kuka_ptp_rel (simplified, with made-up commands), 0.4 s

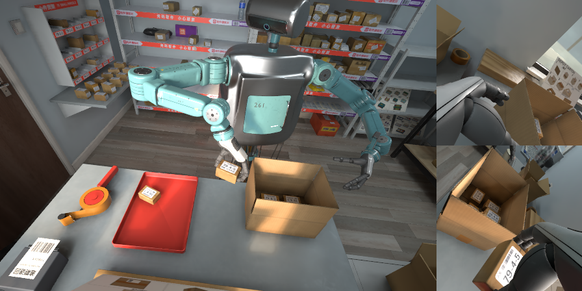R joints 98 64 -97 124 81 -61 4, 405 -223 272, 2 -23 -97, 56 81 -18, 76, tips 15 2 125, 21 93 125, 4 94 125. L joints 7 66 -22 103 129 -39 17, 413 238 229, -14 -96 -26, -96 6 27, 96, tips 15 12 123, 21 -106 124, 4 -106 126. Torso joints 461. Base. Camera 864 -359 797, -74 15 -66, 14 99 6

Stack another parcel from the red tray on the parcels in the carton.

R: PTP_REL {A1 -0.50, A2 -17.26, A3 2.04, A4 -7.96, A5 3.19, A6 0.20, A7 -3.54}
R: GRIP(61.2)
L: PTP_REL {A1 -0.02, A2 0.15, A3 0.06, A4 0.17, A5 0.04, A6 0.07, A7 0.11}
SET_torso({t1 -0.9})
